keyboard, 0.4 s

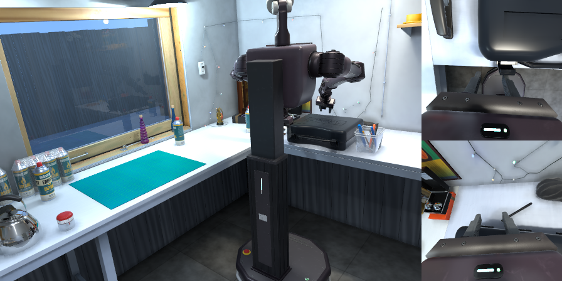R 722 535 2081, 25 73 64, 83 18 -53, 48. L 405 612 1865, 15 98 14, 70 0 -72, 48. Base. Camera 678, -3 31 95, 100 9 0

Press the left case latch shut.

R> a11 f18 s1 L> d6 w6
